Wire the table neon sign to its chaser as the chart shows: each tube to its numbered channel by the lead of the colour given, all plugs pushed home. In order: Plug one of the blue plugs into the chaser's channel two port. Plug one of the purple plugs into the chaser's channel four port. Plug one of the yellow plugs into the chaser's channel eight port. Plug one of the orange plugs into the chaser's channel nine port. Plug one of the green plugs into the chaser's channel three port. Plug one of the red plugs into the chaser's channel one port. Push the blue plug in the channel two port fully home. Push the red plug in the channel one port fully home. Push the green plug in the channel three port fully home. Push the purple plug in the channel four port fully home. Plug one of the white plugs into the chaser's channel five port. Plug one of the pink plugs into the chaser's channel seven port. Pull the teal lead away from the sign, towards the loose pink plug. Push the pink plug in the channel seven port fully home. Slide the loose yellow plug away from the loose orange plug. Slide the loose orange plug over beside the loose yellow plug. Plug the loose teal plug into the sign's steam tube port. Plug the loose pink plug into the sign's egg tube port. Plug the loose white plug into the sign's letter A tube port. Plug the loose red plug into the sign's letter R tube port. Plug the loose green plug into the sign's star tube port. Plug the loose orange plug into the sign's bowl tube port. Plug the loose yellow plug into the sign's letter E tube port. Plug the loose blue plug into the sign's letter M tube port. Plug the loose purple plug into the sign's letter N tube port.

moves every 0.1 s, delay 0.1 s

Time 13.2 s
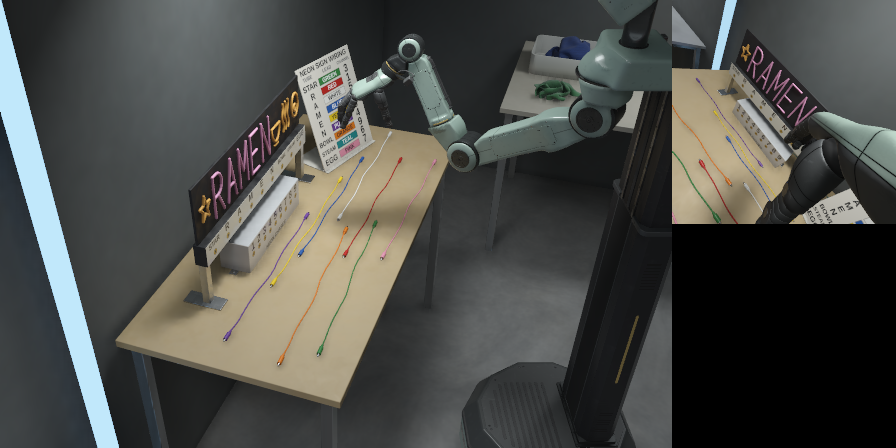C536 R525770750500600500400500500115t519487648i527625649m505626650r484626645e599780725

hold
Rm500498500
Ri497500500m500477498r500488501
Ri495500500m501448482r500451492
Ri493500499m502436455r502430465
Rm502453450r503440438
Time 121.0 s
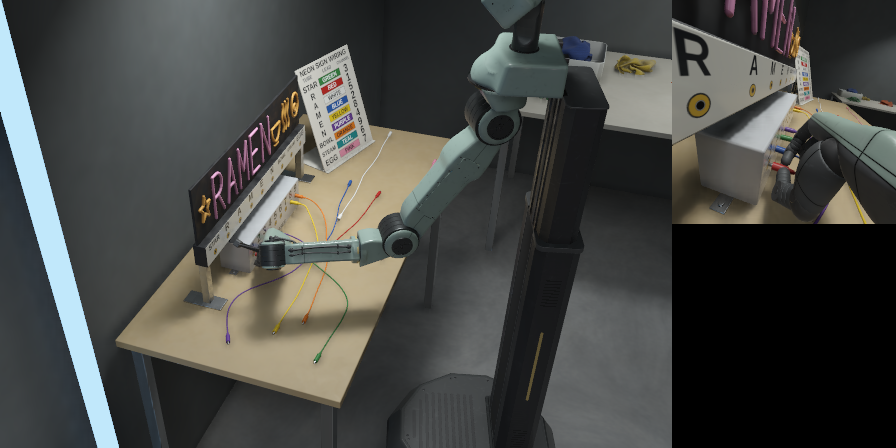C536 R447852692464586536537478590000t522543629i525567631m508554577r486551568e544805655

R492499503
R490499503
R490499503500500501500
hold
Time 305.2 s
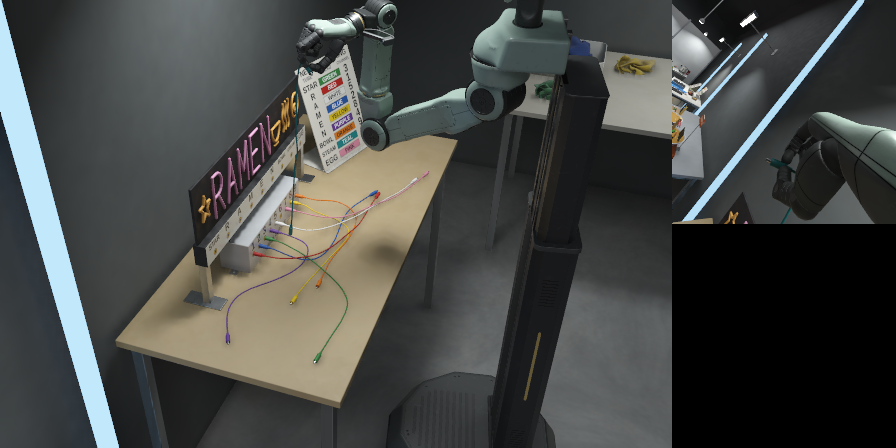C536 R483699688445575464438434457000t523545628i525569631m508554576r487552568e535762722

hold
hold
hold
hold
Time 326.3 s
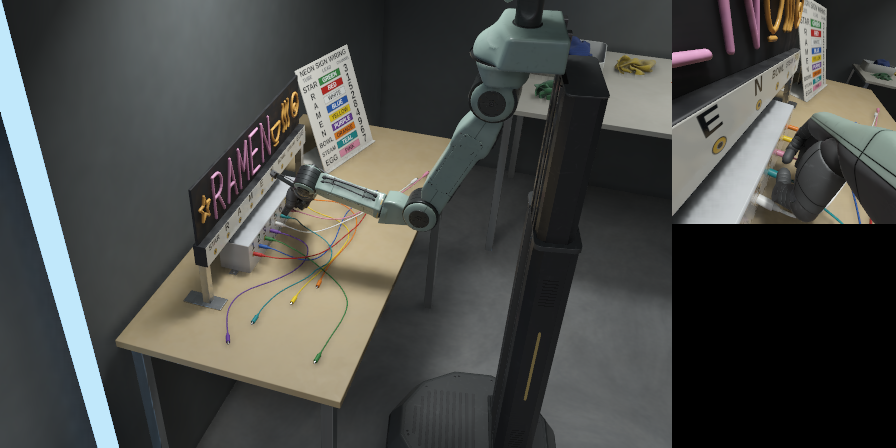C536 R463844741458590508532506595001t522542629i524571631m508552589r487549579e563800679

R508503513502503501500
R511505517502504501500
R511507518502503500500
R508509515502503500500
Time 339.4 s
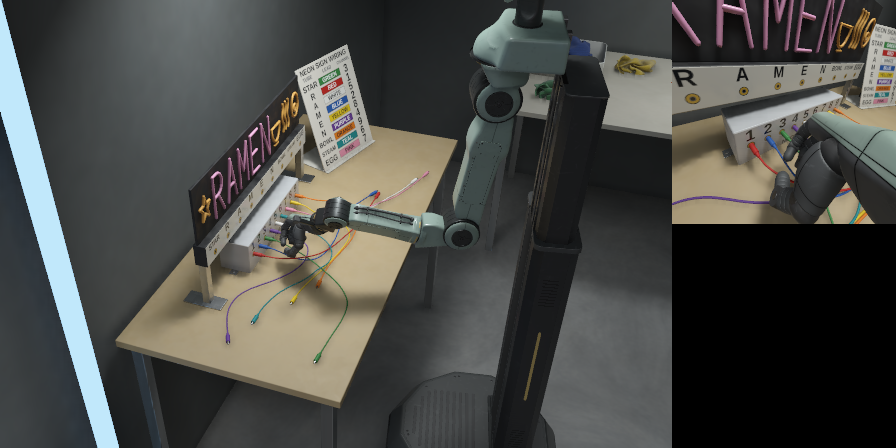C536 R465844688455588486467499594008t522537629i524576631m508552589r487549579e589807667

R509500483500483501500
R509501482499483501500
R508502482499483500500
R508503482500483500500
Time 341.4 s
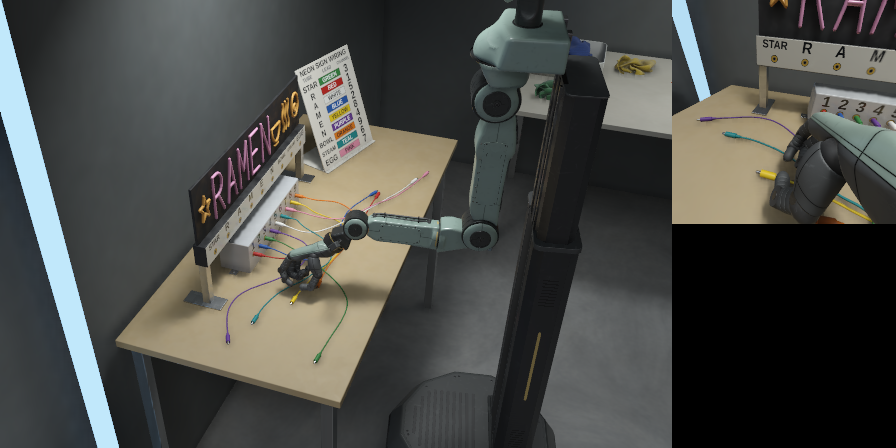C536 R473858661476587457410497544008t522537629i524576631m508552589r487549579e602807666

R497510490
R498510492
R499510496
R499509499500500501500
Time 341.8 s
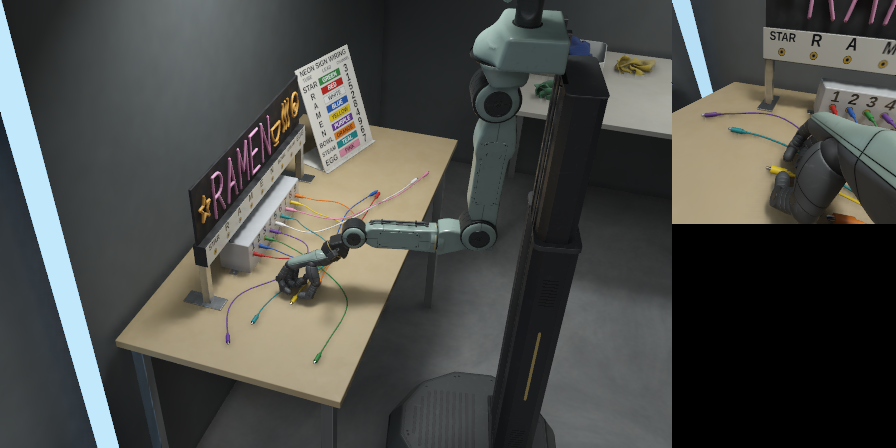C536 R472863657476587457410497544008t522537629i524576631m508552589r487549579e600807666

R500507499
R500504500
hold
hold
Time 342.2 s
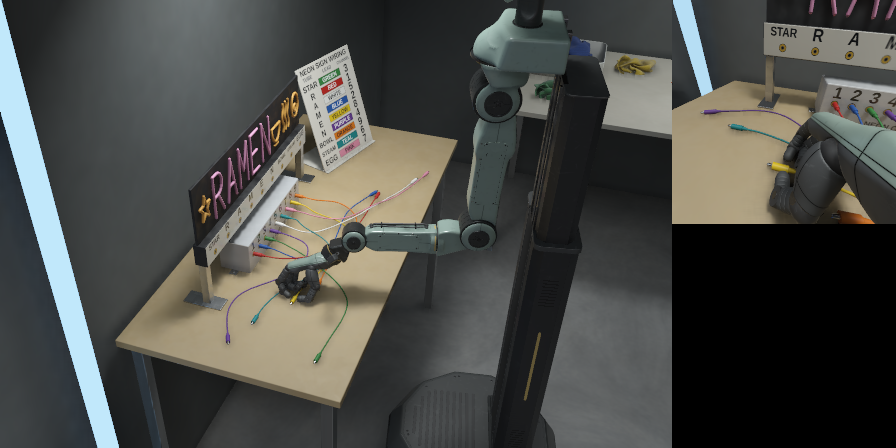C536 R472865656476587457410496544008t522537629i524576631m508552589r487549579e600807666

hold
Rt500504500i501497500
Rt500505500i501495500
hold
Rt499503500i500495500
Ri500495500
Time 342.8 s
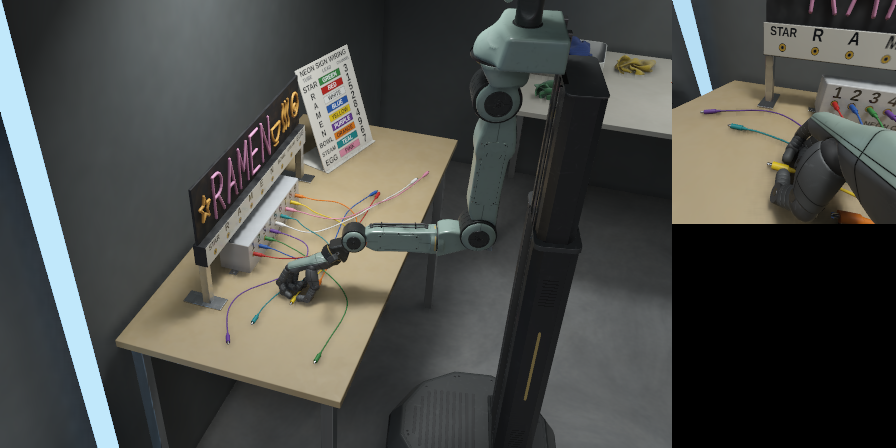C536 R472865656476587457410497544002t523541628i524571631m508552589r487549579e600807666

Rt499502500i500495500
Rt499499500i500499500
Rt500503499i501496498m500500499r500500499
Rt500506497i501494496m500499496r500500496
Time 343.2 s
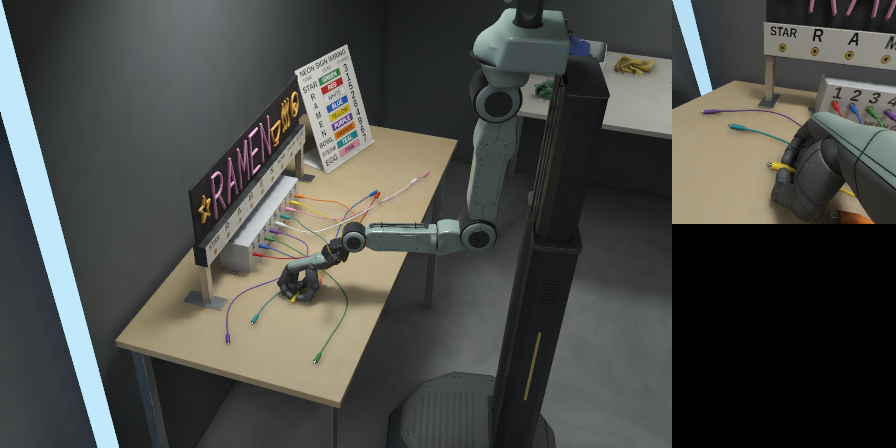C536 R472865657476587457410496544000t523542629i524568631m508552589r487549579e600807666

Rt501508497i502492496
Rm500500496r500500496
Rt500506498i501494498m500500496r500500497
Rt500507497i500493497m500500496r500500497
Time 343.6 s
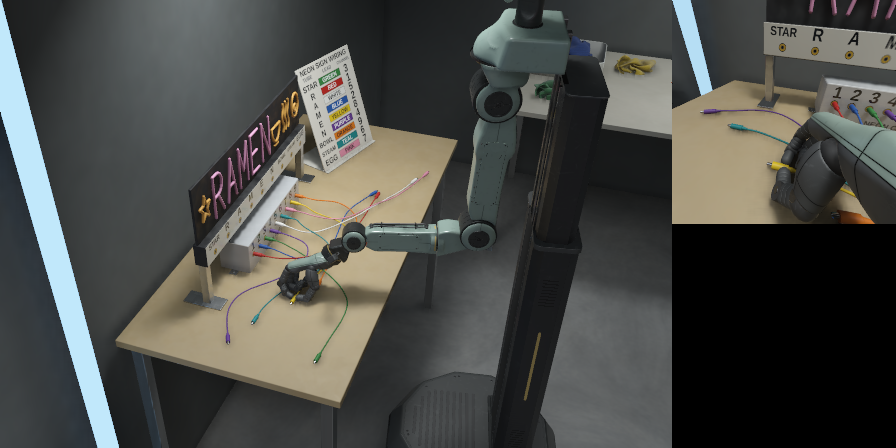C536 R472865657476587457410496544000t523543628i525567630m508552585r487549575e600807666

Rt500506497m500500496r500500497
Rt500507497m500500496r500501497
R500499499i501493496m500500496r500501497
R500497497r500501497
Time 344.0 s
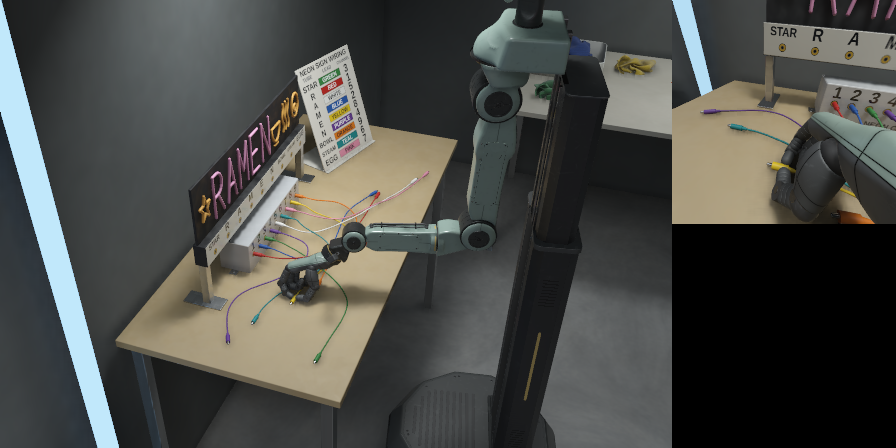C536 R472865657476587457410496544000t523543628i525567631m508552580r487549571e600807666

R498494492t500505498i501495498m500501498
R495491484500502500500t500503498i500497498m500502499r500501498
R493492475500503500500i501497498r500501500
R491496467500504500500i501496498m500501501
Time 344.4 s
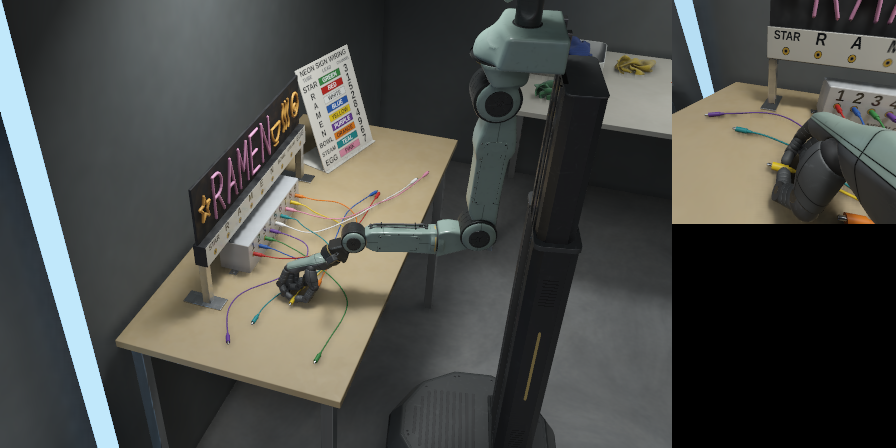C536 R471863653475587458411497545000t522542629i525567631m508553577r487550568e600807666

R490499463500505500500t501505498
R489500463500506500500i501495498m500500499
R491502468500505500500t501506497i501494497r499501499
R493505475499503500500t501507497i501493497
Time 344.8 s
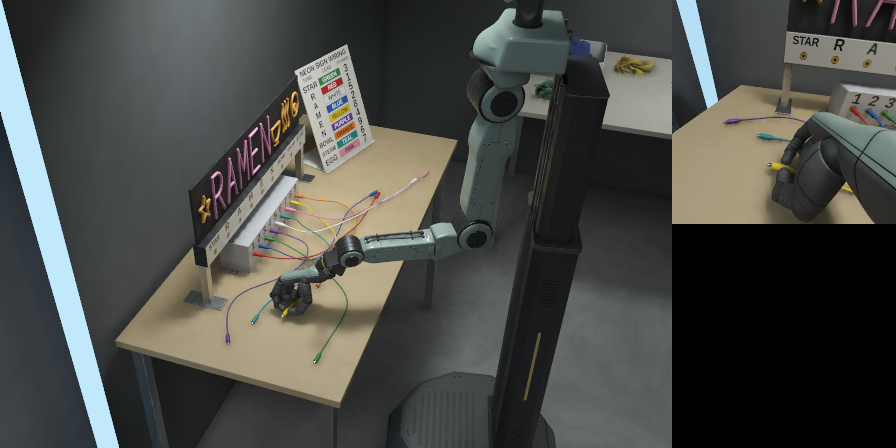C536 R467862637472587460415496552000t522542628i525567631m508554577r487551569e595807665

R496507484t501508497i501493496
R498505492t501507497i501494497
R499503497t501504498i501496498
R500502499i500497498m500500501
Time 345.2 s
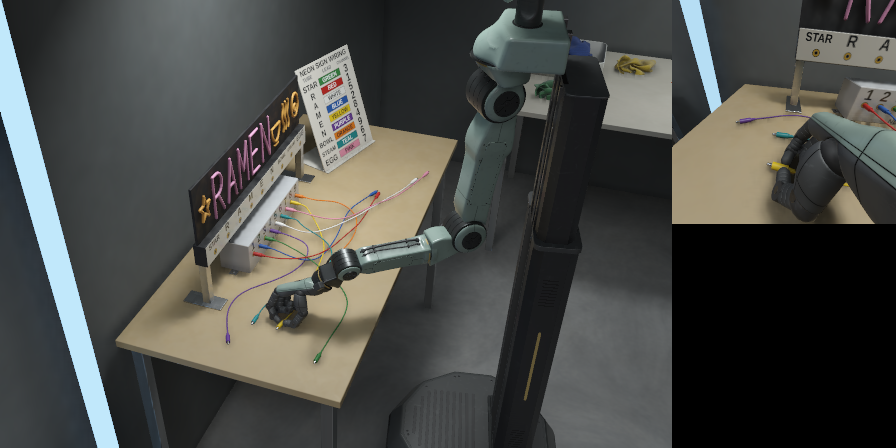C536 R464864630471587460416497554000t523542629i525567631m508554576r486552568e591807664

Rr501499501
Rm500500502
Rt500503499r500499502
Rt500502499i500498499r499500500
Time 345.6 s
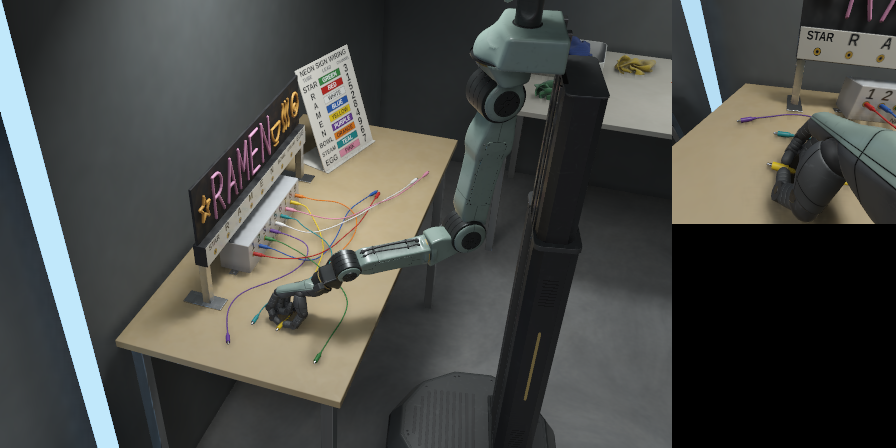C536 R464865629471587460416497554000t523542628i525567631m508554577r487551568e590807664

Rt501500500i500499500m500500499
Rt500499500i500501500r500501499
hold
Rt500499500i500502500
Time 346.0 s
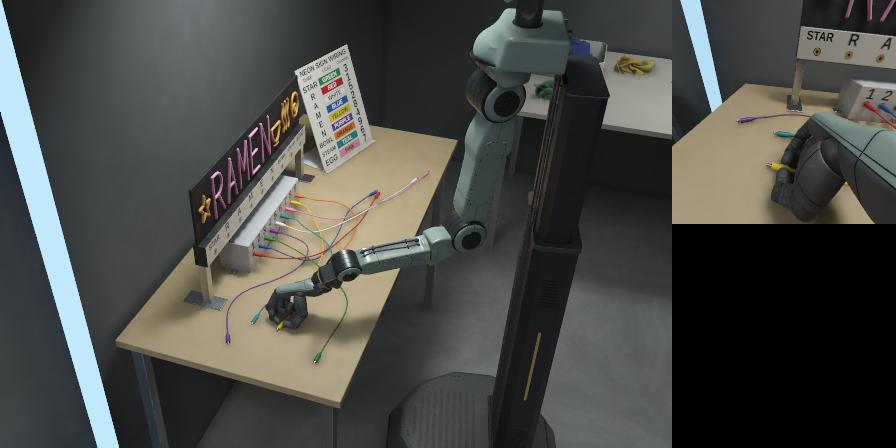C536 R464865629471587460416497554000t523542629i524567631m508554577r486551568e590807664

Rt500498500
Rt500495500i499505500m500500501
Rt500496500i499506500m500499506r500498505
Rt500498500m500500507r500499506
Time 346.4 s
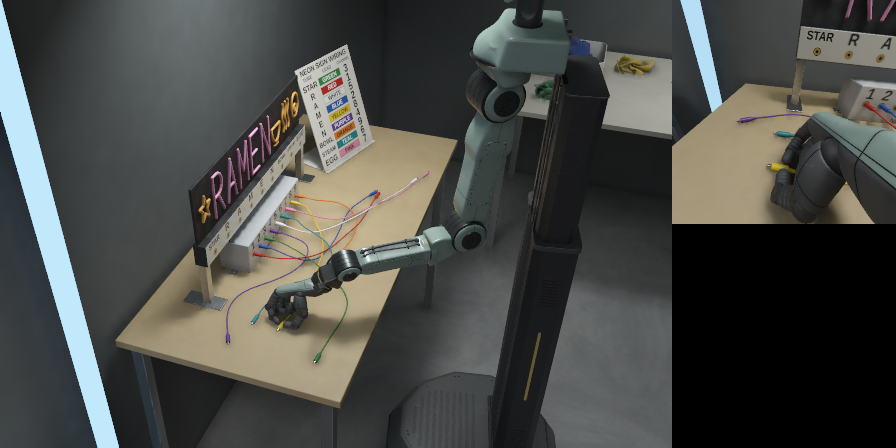C536 R464865629471587460416497554003t523539629i524570631m508554577r486552568e590807664

Rt500501500i500502500m500500507r500499506
Rm500500507r500499506
Rr500498505
R500498500
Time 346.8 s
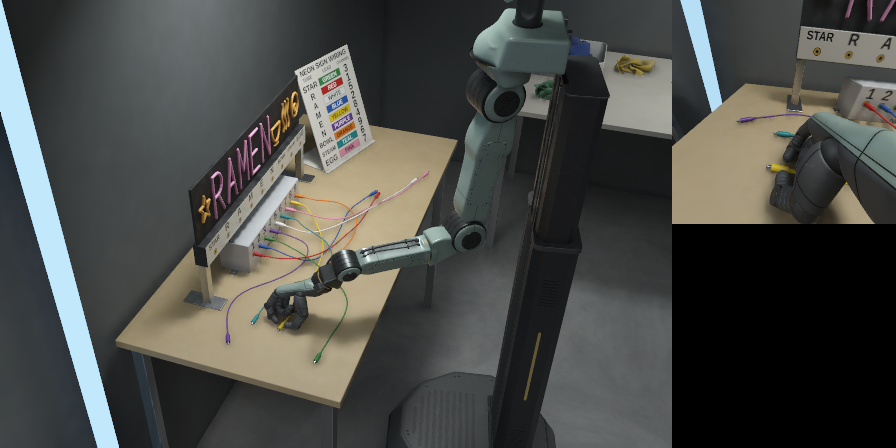C536 R465865629471587460416497554007t523538629i524575631m508553586r486550576e590807664

R501496501r500499502
R502493504m499500501
R504488507
R507483513m500500501
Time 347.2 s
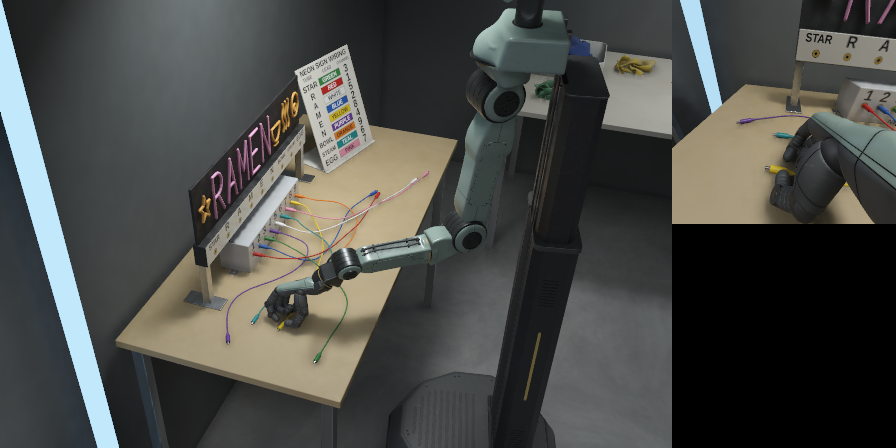C536 R465863630471587460416497554006t523538629i524575631m508553589r486548579e591807664

R510480520501499500500
R514480527500498500500
R517482533500497500500
R519486538500496500500
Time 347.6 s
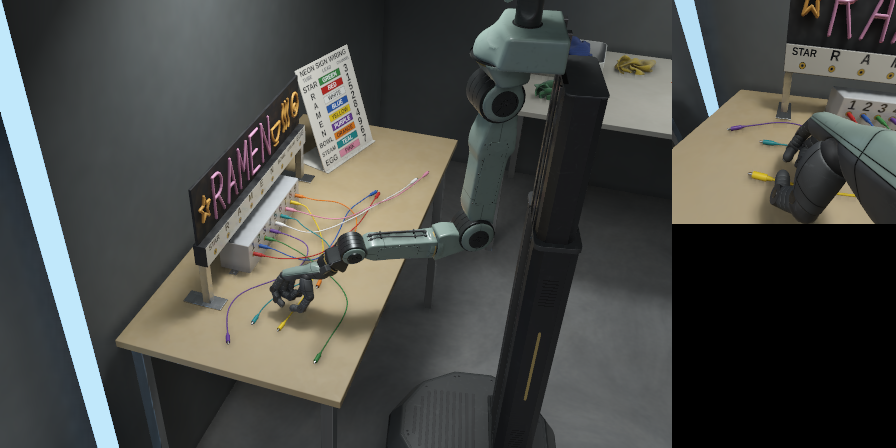C536 R469855639472587460415497553006t523539629i524575631m508553590r486548580e598807666

R520490540500496500500
R521493541500496500500
R521495541501496500500
R521498542501496500500
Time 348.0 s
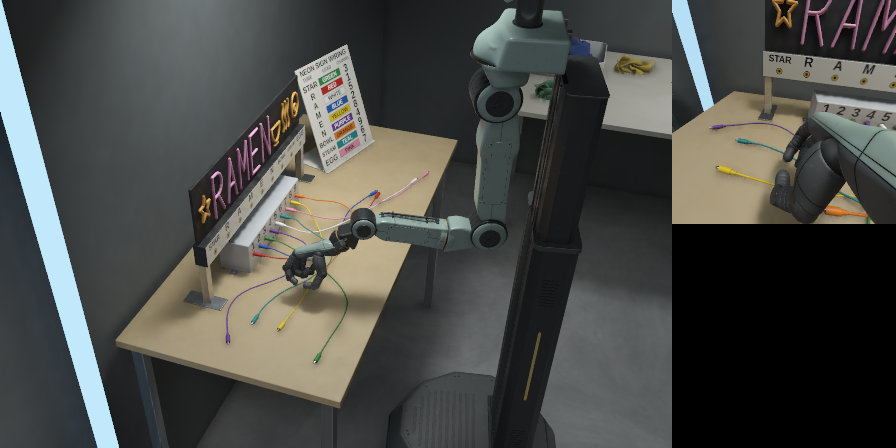C536 R478850656474587458412497548006t523539629i524575631m508553590r486548580e608807666

R521500542500496500500
R519504538500497500500
R517508532501497500500
R513513523501497499500
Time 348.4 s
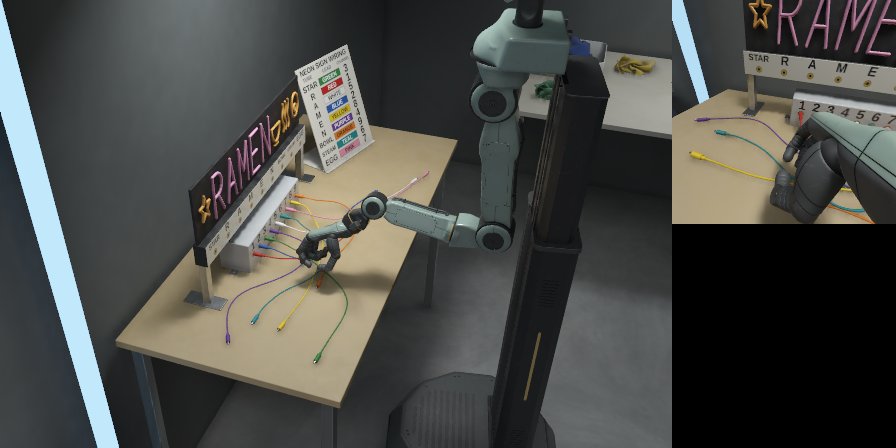C536 R488850674476587457410496542006t523539629i524575631m508553590r486548580e612807662

R507515513
R502514505
R500511499
R500507498
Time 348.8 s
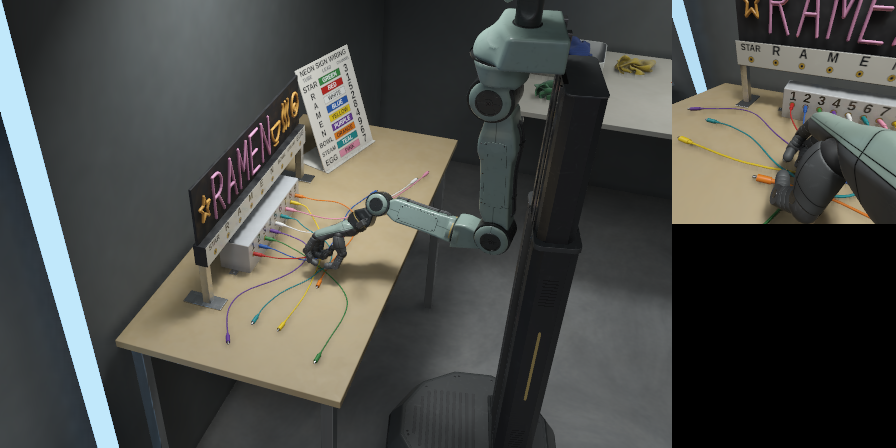C536 R491855681478587456408496540006t523539629i524575631m508553590r486548580e611807661

hold
hold
hold
R499501498
R498504495
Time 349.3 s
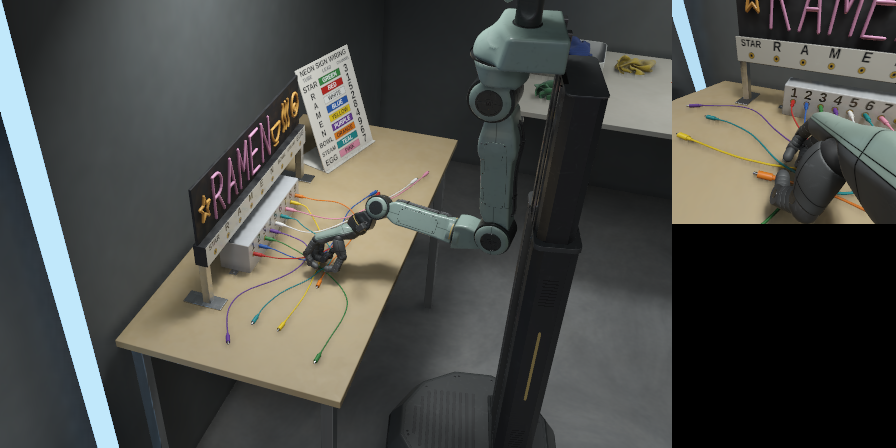C536 R491857680478587457408496540006t523539629i524575631m508553590r486548580e612807661

R498507491500499500500
R498509489
R498510490
R498510492
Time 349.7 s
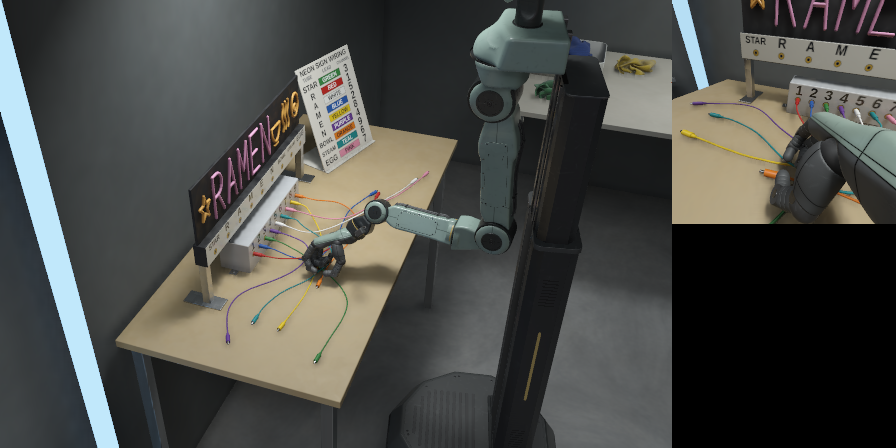C536 R491860677478587457408497539006t523539629i524575631m508553590r486548580e612806661

R499510495
R499509498
R500506500
R500504500
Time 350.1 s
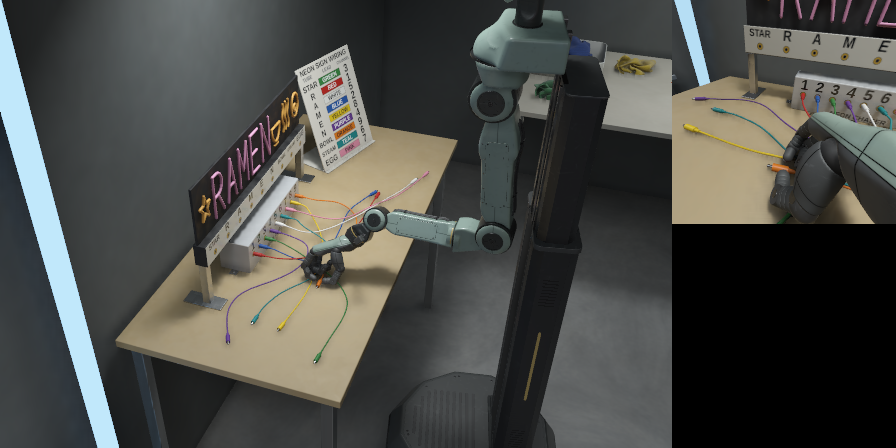C536 R490864675478587457408496539006t523539629i524575631m508553590r486548580e612807662

Rr501501500
hold
hold
Rr500500501
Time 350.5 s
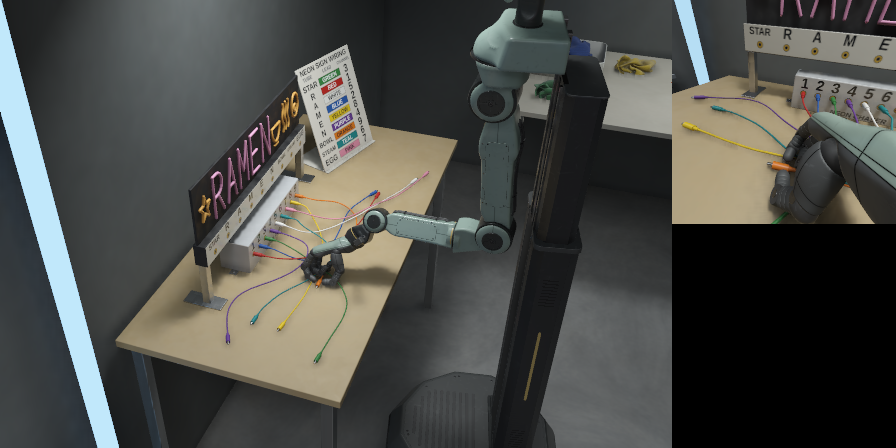C536 R490865675478588457408496539006t523539629i524575631m508553590r487549579e612807662

hold
Rt499503500i500496500
Rt499504500i500495500
Rt500504500i501495500
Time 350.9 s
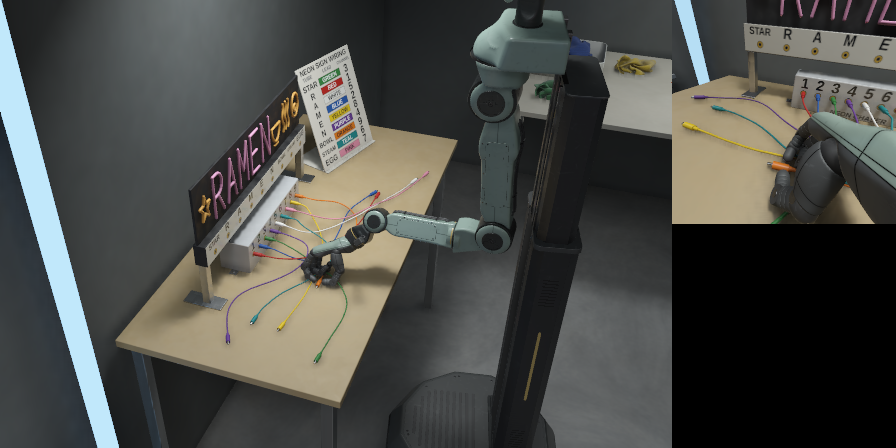C536 R490865675478588457408496539005t523539629i524574631m508553590r487549580e612807662

Rt500503500i501494499
Rt500503500i501494499
Rt500499500i500499499
Rt500502498i500496498m500500498r500500499
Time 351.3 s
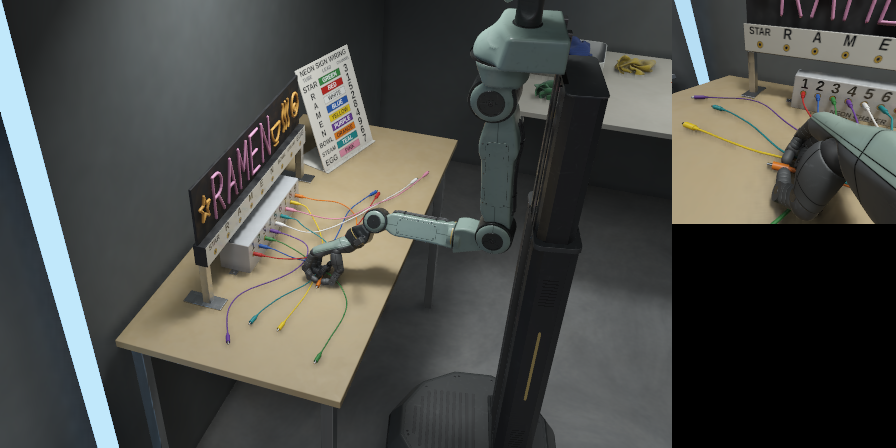C536 R490865675478588457408496539000t522543629i525568631m508553590r487549580e612807662

Rt501506497i501493497m500499496r500500496
Rt501508497i501492497
Rm500500496r500500496
Rm500500496r500500497
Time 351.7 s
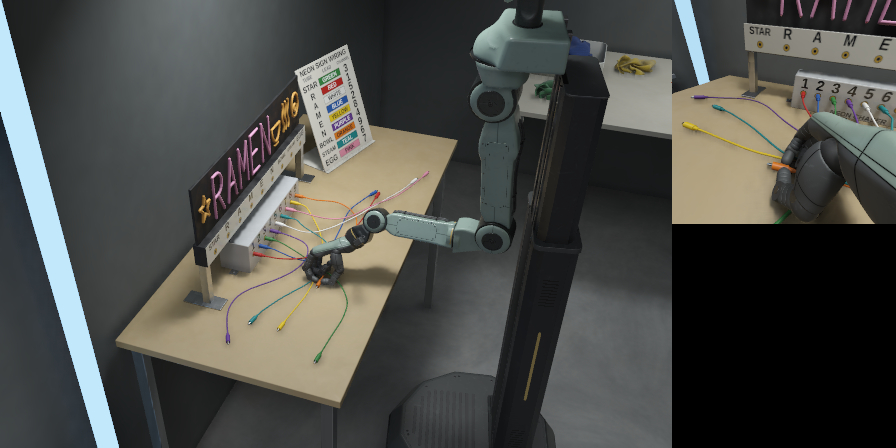C536 R490865675478588457408496539000t522543628i525567631m508552586r487549577e612807662

Ri502492496m500500496r500500497
Rm500500496r500500497
Rm500500496r500500497
Ri501492496m500500496r500501497
